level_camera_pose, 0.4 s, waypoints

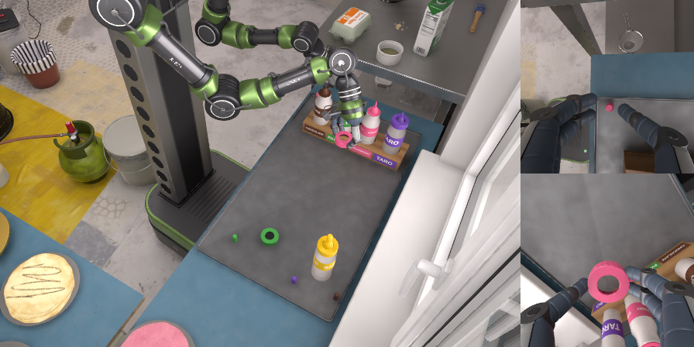R 241 955 863, 0 100 0, -40 0 92, 44, tips 0 -30 145, 12 30 147, -12 31 147. L 210 1059 1221, 7 94 33, 81 14 -56, 27, tips 0 22 145, 12 -21 147, -12 -21 147. Base. Camera 1137, -1 79 61, 100 1 0
R560739466500600500460500592044t500500500i500500500m500500500 L553765555507594533581514444027t500500500i500500500m500500500 B500500500

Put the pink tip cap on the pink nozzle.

R584723492500600500460500592029t500512497i500489498m500488497
